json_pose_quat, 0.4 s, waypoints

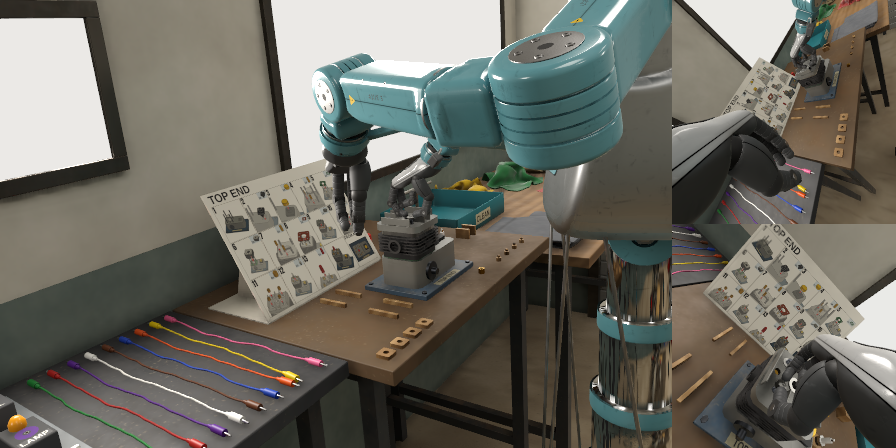R 427 -143 163, -1 -1 -100, 96 -26 0, 4, tips 18 33 107, 18 60 108, 7 45 65. L 391 269 276, 0 0 -100, -57 82 0, 18, tips 15 -30 124, 21 -63 126, 4 -63 126. Base. Camera 85 1021 498, 39 -88 -26, -92 -38 -10
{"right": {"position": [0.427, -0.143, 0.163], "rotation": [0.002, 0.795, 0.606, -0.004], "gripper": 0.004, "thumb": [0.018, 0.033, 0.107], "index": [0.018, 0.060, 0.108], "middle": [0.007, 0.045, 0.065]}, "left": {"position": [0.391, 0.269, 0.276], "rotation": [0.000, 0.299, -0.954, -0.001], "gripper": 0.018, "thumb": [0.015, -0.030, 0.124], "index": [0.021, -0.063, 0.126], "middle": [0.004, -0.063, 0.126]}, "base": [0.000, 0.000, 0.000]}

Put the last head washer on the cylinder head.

{"right": {"position": [0.426, -0.144, 0.159], "gripper": 0.000, "thumb": [0.018, 0.037, 0.104], "index": [0.019, 0.056, 0.106], "middle": [0.007, 0.045, 0.064]}, "left": {"gripper": 0.019, "middle": [0.004, -0.064, 0.126]}}
